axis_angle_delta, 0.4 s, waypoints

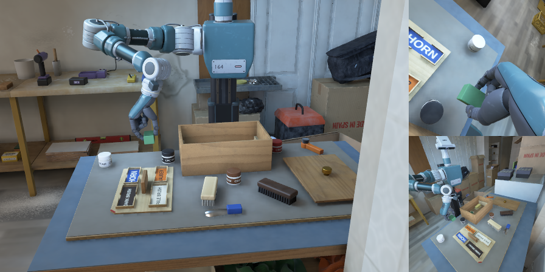R 441 -261 96, -3 30 -95, 13 -95 -30, 18, tips 15 24 124, 15 70 125, 6 44 67, -10 40 59, -21 39 54. Base. Camera 1640 -23 557, -93 -4 -36, -3 100 -2

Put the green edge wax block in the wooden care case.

position: 1.6 6.0 6.4; rotation: -0.03 -0.01 1.00 26.6; gripper: 0.3; thumb: 0.1 1.3 -0.3; index: 0.2 -1.4 -0.3; middle: 0.0 0.0 -0.4; ring: 0.0 0.1 -0.2; little: 0.0 0.1 -0.2
